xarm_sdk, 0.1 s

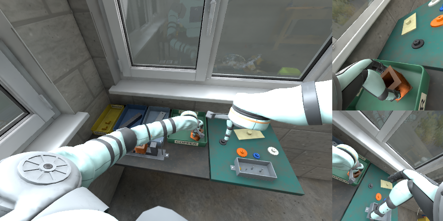R 462 5 303, 0 0 -100, 100 0 0, 81, tips 13 -10 103, 18 89 104, 3 90 105. L 591 137 48, 0 0 -100, -99 17 0, 50, tips 13 -7 105, 18 -69 105, 3 -70 106. Base. Camera 100 43 682, 62 37 -69, 49 -87 -3
right.set_servo_cartesian([462.5, 5.1, 303.0, 179.9, 0.0, 90.0])
right.set_gripper_position(850)
right.move_thumb(12.6, -10.3, 103.3)
right.move_index(17.8, 89.0, 104.3)
right.move_middle(3.4, 89.6, 105.3)
left.set_servo_cartesian([591.0, 136.8, 48.2, -179.7, -0.1, -99.7])
left.set_gripper_position(523)
left.move_thumb(12.5, -7.4, 104.7)
left.move_index(18.1, -69.4, 105.5)
left.move_middle(3.5, -69.7, 105.6)
base.move(0.0, 0.0, 0.0)

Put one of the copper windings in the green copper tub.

right.set_servo_cartesian([462.5, 5.0, 303.0, 179.9, 0.0, 90.0])
left.set_servo_cartesian([590.6, 136.9, 48.0, -179.8, -0.1, -99.7])
left.set_gripper_position(562)
left.move_thumb(12.7, -5.0, 104.6)
left.move_index(18.1, -71.7, 105.5)
left.move_middle(3.5, -72.5, 105.6)
